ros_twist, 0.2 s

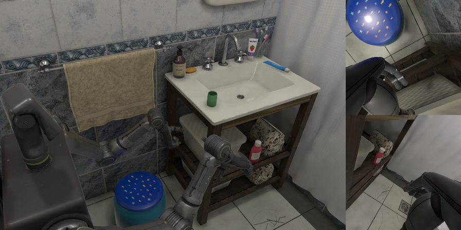R 734 -57 648, 0 0 -100, 100 0 0, 114, tips 18 -13 147, 25 124 148, 5 125 149, -15 125 145, -33 123 122. L 717 370 537, 91 8 -41, 40 11 91, 54, tips 18 -20 148, 28 -91 149, 7 -92 149, -12 -48 79, -25 -46 71. Camera 120 -661 1558, 38 71 -59, 89 -46 2

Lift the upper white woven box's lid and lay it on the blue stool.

right_twist: {linear: {x: 0.000, y: 0.000, z: 0.000}, angular: {x: 0.00, y: 0.00, z: 0.00}}
right_gripper: {position: 0.114}
right_thumb: {thumb_x: 0.000, thumb_y: 0.000, thumb_z: 0.000}
right_index: {index_x: 0.000, index_y: 0.000, index_z: 0.000}
right_middle: {middle_x: 0.000, middle_y: 0.000, middle_z: 0.000}
right_ring: {ring_x: 0.000, ring_y: 0.000, ring_z: 0.000}
right_little: {little_x: 0.000, little_y: 0.000, little_z: 0.000}
left_twist: {linear: {x: 0.003, y: 0.000, z: 0.000}, angular: {x: 0.02, y: 0.02, z: -0.01}}
left_gripper: {position: 0.055}
left_thumb: {thumb_x: 0.000, thumb_y: 0.000, thumb_z: 0.000}
left_index: {index_x: 0.000, index_y: 0.000, index_z: 0.000}
left_middle: {middle_x: 0.000, middle_y: 0.000, middle_z: 0.000}
left_ring: {ring_x: 0.000, ring_y: 0.000, ring_z: 0.000}
left_little: {little_x: 0.000, little_y: 0.000, little_z: 0.000}
